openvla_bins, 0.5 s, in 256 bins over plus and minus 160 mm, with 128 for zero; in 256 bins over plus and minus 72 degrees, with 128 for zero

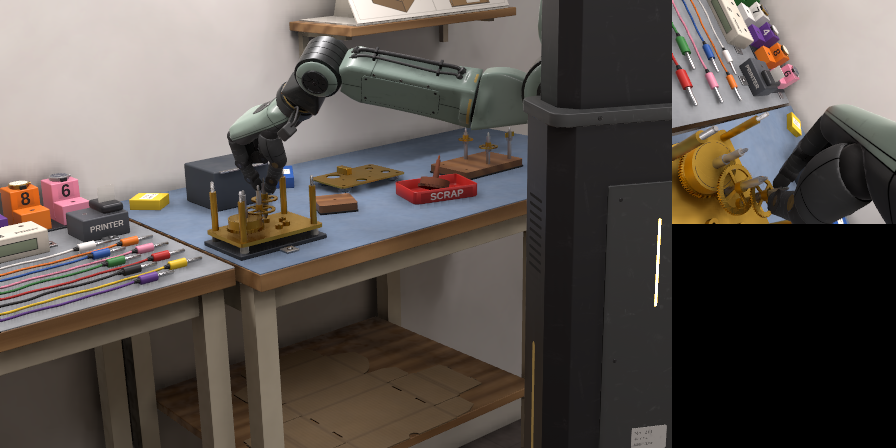R -118 -68 1690, 8 78 62, -88 -24 42, 0, tips 19 45 148, 22 66 150, 8 54 76, -14 52 67. Base. Camera 510, -4 -96 -29

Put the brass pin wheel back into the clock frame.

128 131 129 128 128 128 0 126 116 132 126 139 132 128 128 128 128 128 128 128 128 128
